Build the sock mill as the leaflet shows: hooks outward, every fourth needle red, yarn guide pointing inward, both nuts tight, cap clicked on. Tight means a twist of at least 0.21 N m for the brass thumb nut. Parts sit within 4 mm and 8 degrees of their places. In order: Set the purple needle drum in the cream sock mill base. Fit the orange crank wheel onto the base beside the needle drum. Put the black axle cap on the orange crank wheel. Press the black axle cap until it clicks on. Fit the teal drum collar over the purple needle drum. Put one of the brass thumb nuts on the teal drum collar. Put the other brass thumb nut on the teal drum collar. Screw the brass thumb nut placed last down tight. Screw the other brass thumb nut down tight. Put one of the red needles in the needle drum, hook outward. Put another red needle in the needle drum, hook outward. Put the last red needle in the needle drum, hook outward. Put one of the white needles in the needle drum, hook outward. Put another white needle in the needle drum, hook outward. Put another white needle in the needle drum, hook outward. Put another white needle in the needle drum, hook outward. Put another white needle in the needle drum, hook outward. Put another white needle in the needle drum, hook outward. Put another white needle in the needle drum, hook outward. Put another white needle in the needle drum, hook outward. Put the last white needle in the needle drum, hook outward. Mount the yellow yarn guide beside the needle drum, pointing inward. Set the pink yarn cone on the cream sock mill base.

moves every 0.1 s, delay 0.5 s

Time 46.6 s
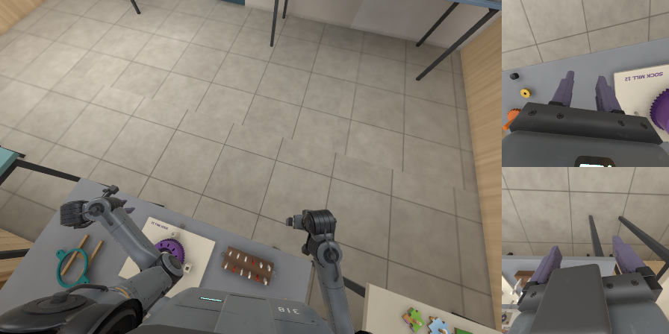C570 R556685241500600500596500472094e552643152 L373690291505598521564513424040e431650224 E516570

E589498
E558499
hold
hold
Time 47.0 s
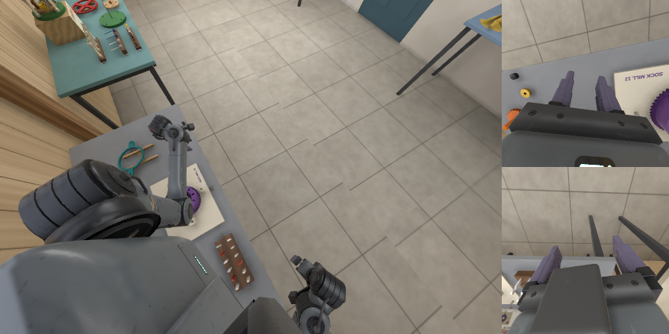C569 R549686204500600500555500416094e488643138 L442690361518598512499513401040e443650272 E557569

hold
hold
hold
hold
